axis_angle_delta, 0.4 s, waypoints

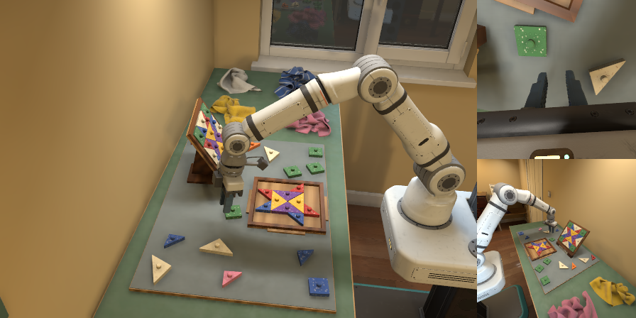R 669 161 89, 12 5 -99, -41 91 -1, 26. Base. Camera 522 1093 925, 10 -81 -58, -99 -13 2

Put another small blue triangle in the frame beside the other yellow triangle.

position: 12.6 8.5 -1.1; rotation: 0.11 -0.45 -0.89 20.1
